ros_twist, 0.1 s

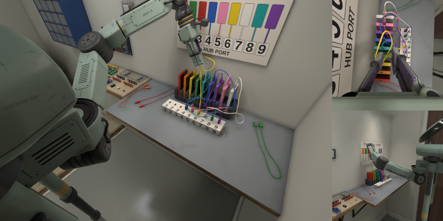R 770 -46 251, 3 -46 -89, -100 -6 0, 21. Base. Camera 168 -330 534, 58 47 -66, 60 -80 -4

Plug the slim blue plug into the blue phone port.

twist: {linear: {x: -0.123, y: 0.221, z: -0.020}, angular: {x: 0.35, y: 0.06, z: 0.58}}
gripper: {position: 0.021}
cmd_vel: {linear: {x: 0.000, y: 0.000}, angular: {z: 0.00}}
